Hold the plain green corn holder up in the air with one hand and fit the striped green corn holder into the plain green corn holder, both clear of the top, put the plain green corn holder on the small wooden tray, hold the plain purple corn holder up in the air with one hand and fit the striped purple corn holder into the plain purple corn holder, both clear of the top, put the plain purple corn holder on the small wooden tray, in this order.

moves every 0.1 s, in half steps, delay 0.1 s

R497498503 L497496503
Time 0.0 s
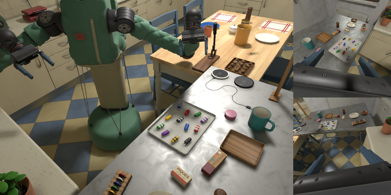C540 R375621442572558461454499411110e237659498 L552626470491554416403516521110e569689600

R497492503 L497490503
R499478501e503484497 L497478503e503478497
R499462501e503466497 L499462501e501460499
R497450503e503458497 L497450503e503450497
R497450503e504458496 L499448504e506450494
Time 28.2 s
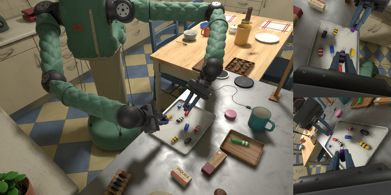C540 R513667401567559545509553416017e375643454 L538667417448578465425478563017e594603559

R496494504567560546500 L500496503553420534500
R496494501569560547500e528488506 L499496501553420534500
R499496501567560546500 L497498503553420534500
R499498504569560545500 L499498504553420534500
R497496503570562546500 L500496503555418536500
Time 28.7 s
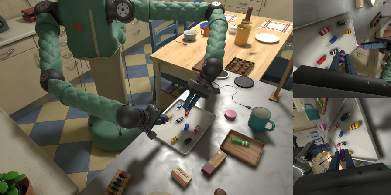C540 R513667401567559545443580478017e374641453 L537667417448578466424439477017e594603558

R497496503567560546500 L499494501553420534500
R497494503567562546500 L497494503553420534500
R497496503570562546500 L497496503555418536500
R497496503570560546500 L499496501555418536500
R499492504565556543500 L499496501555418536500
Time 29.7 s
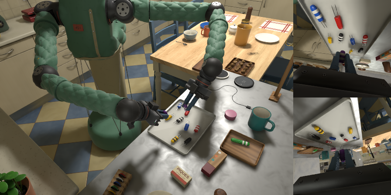C540 R512658403565561546444497583017e370631449 L536666417447578466558504419017e594603558

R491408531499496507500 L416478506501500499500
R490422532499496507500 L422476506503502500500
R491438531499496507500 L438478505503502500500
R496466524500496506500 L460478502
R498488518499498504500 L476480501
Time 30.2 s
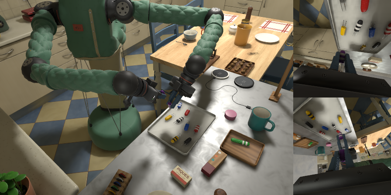C540 R510637411560566546443495582017e365618445 L517662418448579468558506419017e593610553

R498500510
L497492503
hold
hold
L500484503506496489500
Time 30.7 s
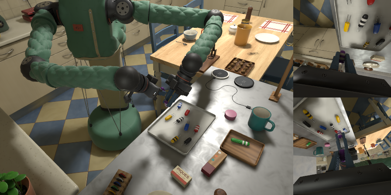C540 R510636413558567546442495581017e365616445 L514659418448579468558506419017e592611552

L501472501510490482500
L499468499507492487500
R497496503 L494472497
R497496503 L494476497
L494482500
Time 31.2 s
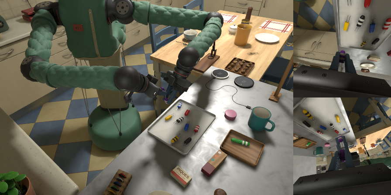C540 R510636413558567546442495581017e365617445 L514654417456585470562505422017e592614548

L496490501
L497492503
hold
hold
hold
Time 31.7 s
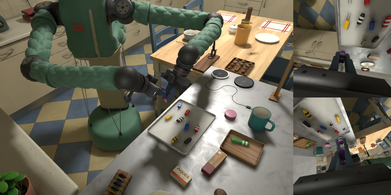C540 R510636413558567546442495581017e365617445 L514652417456585470562505422017e591614548

hold
L499496501
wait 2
L497496503
hold
L496492501
L496490501499498499500
L496490501
L496490501
L496488501
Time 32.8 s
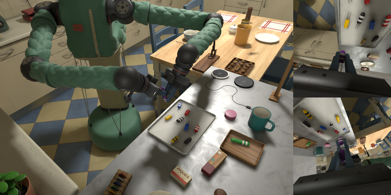C540 R510636413558567546442495581017e365617445 L513651417457585469563504422017e591614547

L497488500
L496484499
L493480499
L493478499
L493474499
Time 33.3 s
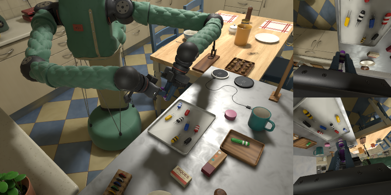C540 R510636413558567546442495581017e365616445 L513648416457585469563504422017e591615546

L493474499
L493476499
L494478497
L496482499
L496486501
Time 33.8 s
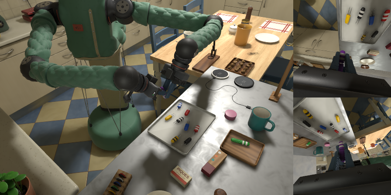C540 R510636413558567546442495581017e365616445 L512644415457585470563504422017e590616544

hold
L497494503
L499498504
L499500504
L499500504
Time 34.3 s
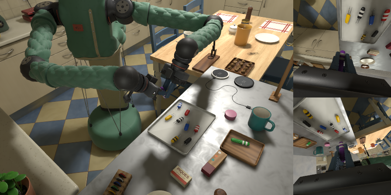C540 R510636413558567546442495581017e365616445 L512644415457585470563504422017e590616544

hold
hold
hold
R497498503500500500511
hold
hold
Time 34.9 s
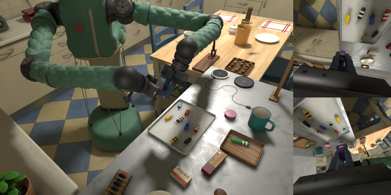C540 R510636413558567546442495581017e365617445 L512644415457585470563504422017e590616544

hold
R493490499
R485480493
R473462484
R461440474
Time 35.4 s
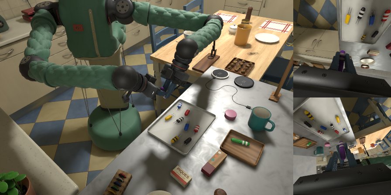C540 R509635412558567546442494581028e364616445 L512644415457585469563504422017e590616544

R455428468 L499496501499502499500
R455430468 L499496501494504494500
R463442477 L503498500490506487500
R477460488 L509498497486508480500
R487476496 L516500493482510476500
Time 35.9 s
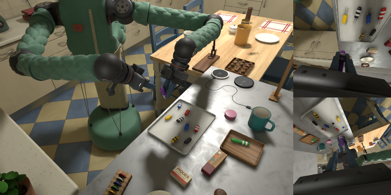C540 R498618403558567546442495581028e359607443 L513644415461586467560496420017e591616545

L521500487480512472500
L528502483482512470500
L534504481483512469500
L540504478485512467500
L547506474486512466500
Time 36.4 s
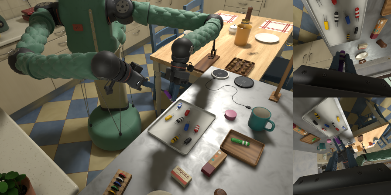C540 R497616403558567546442494581028e359605443 L521646410481588456545468417017e591615545

R497496503 L553508468489512466500
L558510465490512465500
L563512464493512465500
L568514461496512465500e490520473
L574516458498512463500
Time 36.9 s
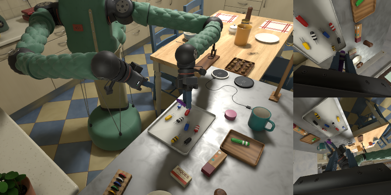C540 R497616403558567546442494581028e359605443 L537650400504586450520450416017e590618542

L577518458500512463500
L580522456505512465500
L577522455506512466500
L575526457510512465500
L577528458513512465500
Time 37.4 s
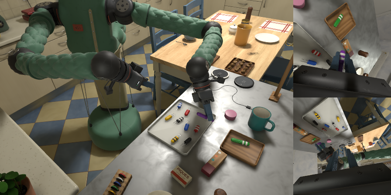C540 R497616403558567546442494581028e358605443 L560657387526583451493451413017e587622535

L574526461513510468500
L571528464516510468500
L564528465517512469500
L561532468522512471500
L554532472523512472500
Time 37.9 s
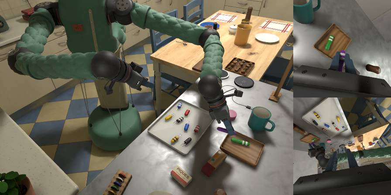C540 R497616403558567546442494581028e358605443 L580666377545580460471471409017e582628524

L548532475524512473500e468518442
L545534478523510478500
L541540479517508483500
L534546483511504489500
L521546487
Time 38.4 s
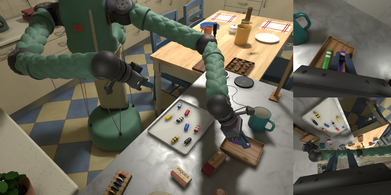C540 R497616403558567546442494581028e358605443 L593677370558577472459497409017e576631513

L513542493
L506528497
L501512501
L497502503
L497498503500500500511
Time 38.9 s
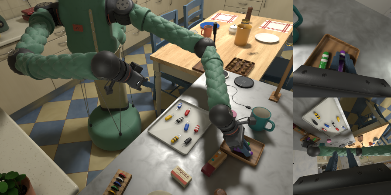C540 R497616403558567546442494581028e358605443 L596686368559576473459499409017e574635510

hold
hold
hold
L496488504
L491476506
L484456510
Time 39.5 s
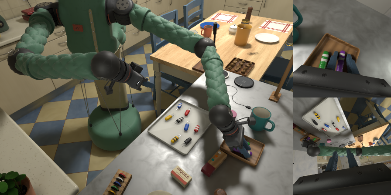C540 R497616403558567546442494581028e358605443 L596686368559576473459499409028e574635510

L476432512
L470412515
L470402515
L473406515
L476420512
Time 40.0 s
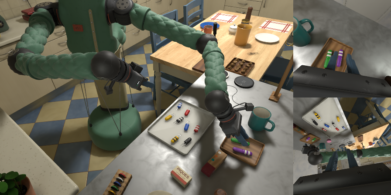C540 R497616403558567546442494581028e358605443 L590668371559576472459499409028e576629512

L483438508
L489454506
L494474506
hold
L497494503
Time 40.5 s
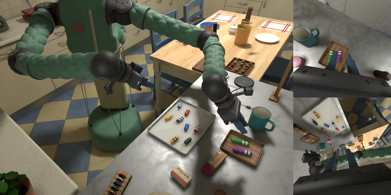C540 R497616403558567546442494581028e358605443 L586653373558576473459499409028e577625512

hold
hold
hold
hold
hold
